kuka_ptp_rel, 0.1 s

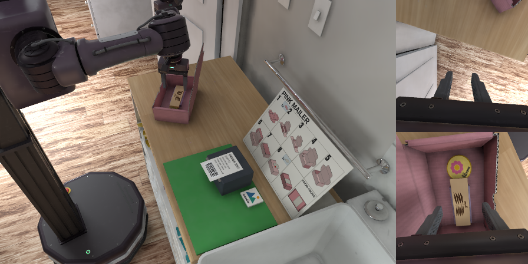R joints 96 14 -113 86 -69 7 113, 493 -36 88, 0 0 -100, -75 66 0, 73. L joints 105 25 -121 60 -74 27 -144, 618 236 177, -2 -6 -100, -100 -3 2, 34. Torso joints 749. Base. Camera 68 -918 885, 35 58 -74, 86 -52 0

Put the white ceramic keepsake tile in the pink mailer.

R: PTP_REL {A1 0.91, A2 4.48, A3 -0.14, A4 6.49, A5 -0.13, A6 -1.65, A7 1.34}
L: PTP_REL {A1 -0.06, A2 -0.04, A3 -0.03, A4 -0.09, A5 0.04, A6 0.02, A7 -0.03}
